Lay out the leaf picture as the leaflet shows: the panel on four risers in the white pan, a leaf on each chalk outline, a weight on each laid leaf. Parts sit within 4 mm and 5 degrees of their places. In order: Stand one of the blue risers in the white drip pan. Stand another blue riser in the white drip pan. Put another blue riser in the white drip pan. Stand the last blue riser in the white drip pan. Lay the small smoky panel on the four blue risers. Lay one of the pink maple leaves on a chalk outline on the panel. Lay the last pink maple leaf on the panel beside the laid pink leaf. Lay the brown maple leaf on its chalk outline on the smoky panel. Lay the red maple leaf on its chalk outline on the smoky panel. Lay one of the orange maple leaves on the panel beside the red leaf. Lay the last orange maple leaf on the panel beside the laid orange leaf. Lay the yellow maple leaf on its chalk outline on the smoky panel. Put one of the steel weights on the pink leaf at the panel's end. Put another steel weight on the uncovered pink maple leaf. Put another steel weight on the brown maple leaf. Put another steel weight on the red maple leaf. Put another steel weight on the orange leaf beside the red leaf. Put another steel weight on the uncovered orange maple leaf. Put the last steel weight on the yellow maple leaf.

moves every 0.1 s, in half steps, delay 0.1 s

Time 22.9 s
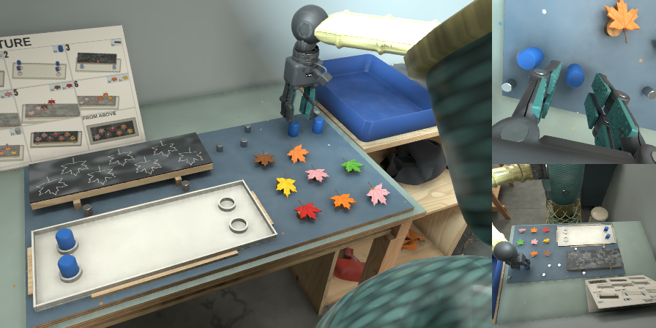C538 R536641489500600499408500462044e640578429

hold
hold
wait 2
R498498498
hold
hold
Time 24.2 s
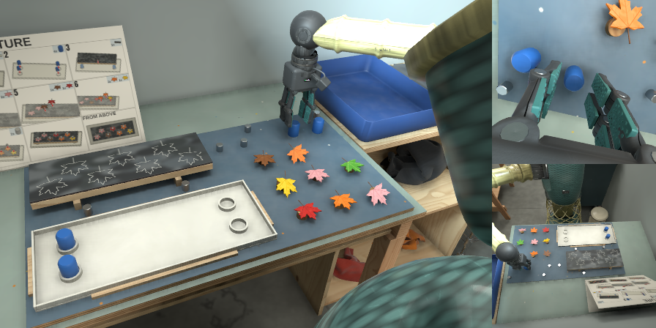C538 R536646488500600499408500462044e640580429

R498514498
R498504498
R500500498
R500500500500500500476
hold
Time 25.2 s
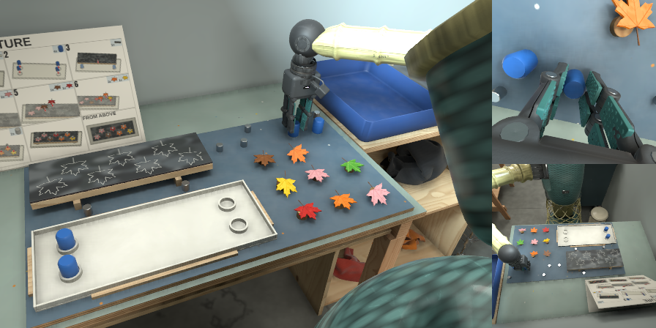C538 R536649488500600500408500462027e640580429

hold
hold
R498486498
R497470496
R489450481
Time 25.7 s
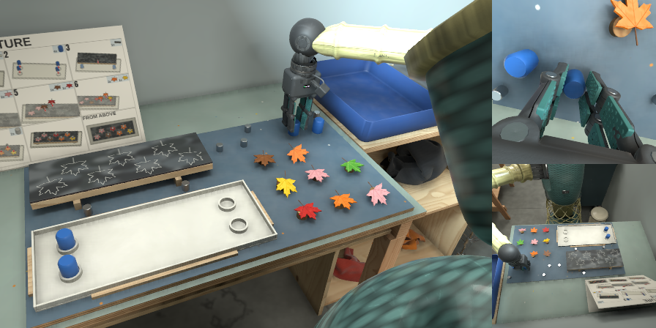C538 R536646488500600500408500462027e640579429

R477440463
R463456439
R452482420498500500500
R447498413
R445502413e477494507
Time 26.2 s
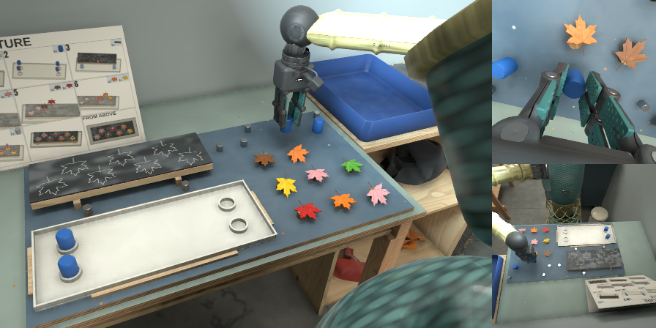C538 R525637471500600501408500462027e638573428

R445504411
R447504411498500500500
R447504411
R447504413
R447504413
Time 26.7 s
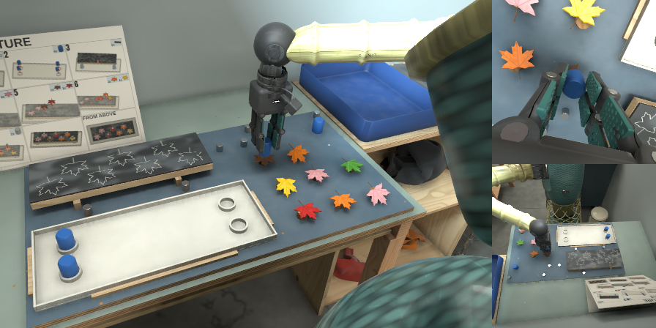C538 R510638446500600501407500462027e629569430

R447504413496500501500
R447504413
R447504413e447488510
R450504416e445492510
R455508426
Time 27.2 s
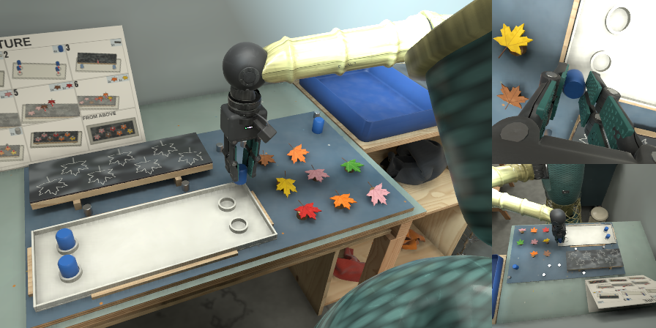C538 R496639423500600500407500462027e615565432

R471514452
R487518478
R497514494
hold
hold
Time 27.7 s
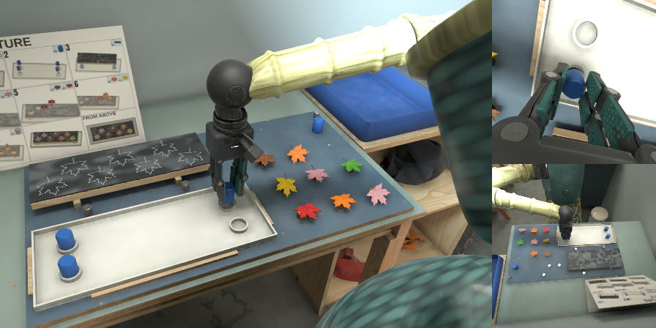C538 R492643416500600499408500462027e609565433

hold
R500506502
R500514502
R500518502
R500518502502500500500
R500514500
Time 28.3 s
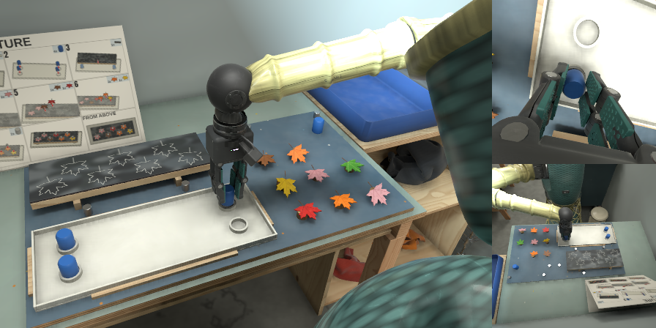C538 R492646416500600499408500462027e609566434

R500510498500500500517
R500506500
R500502500
hold
hold
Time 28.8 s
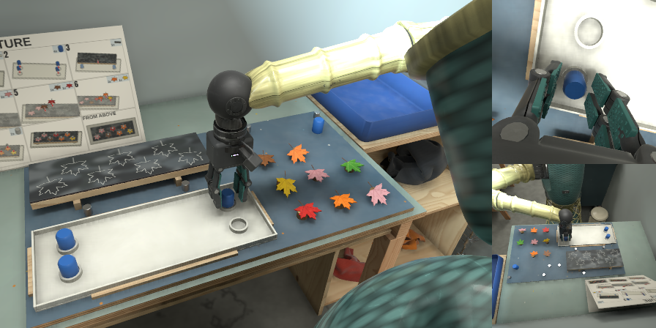C538 R492648416500600500407500462044e609567434

hold
R500486500
R500468502
R510444513
R522430527500500500503
R540444551500500500503
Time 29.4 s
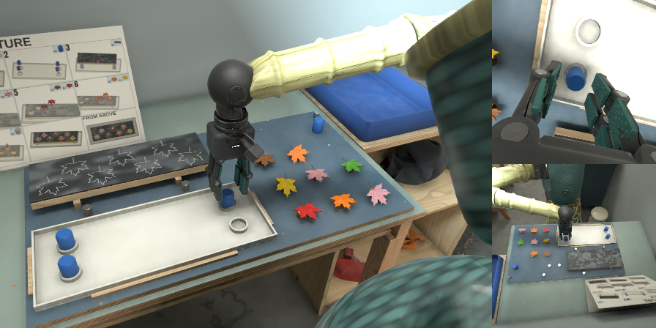C538 R494639418500600500408500462044e613563432

R554470569500500500503
R562492580
R564502582
R564506582502500498500
R564506584e555526490
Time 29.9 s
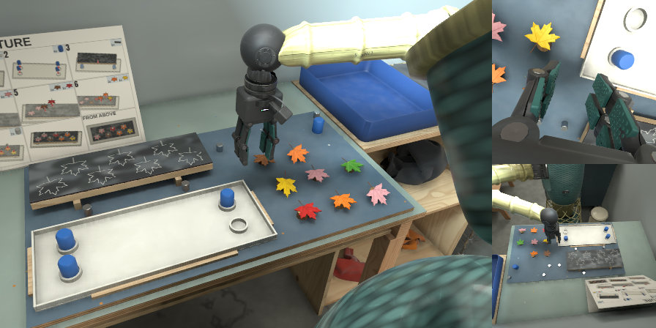C538 R510633439500600499408499462047e631567429

R564506584e551530491
R564508582
R564508582
R564506582
R564506582
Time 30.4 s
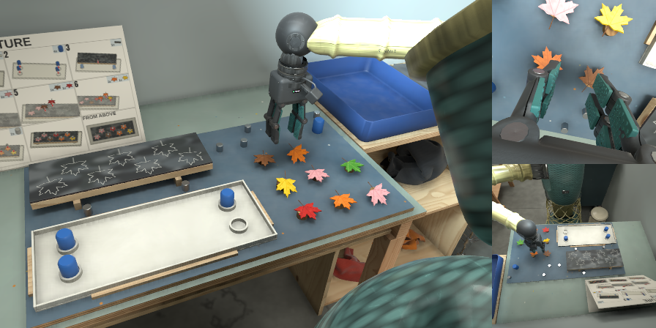C538 R528635462500600499408500462047e644574426

R564508582
R564508582
R562506582504500499500
R560506578
R555508571
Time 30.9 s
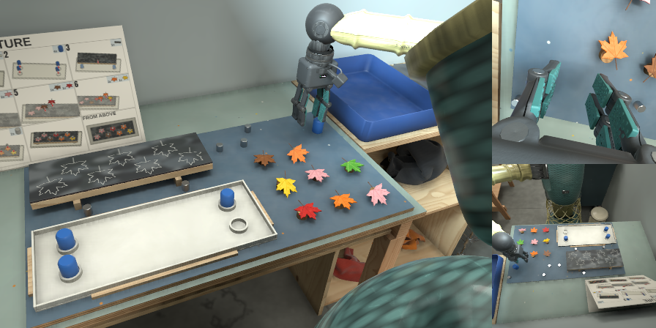C538 R546638485500600499408500462047e650578424

R535514546
R515520520
R503514506
hold
hold
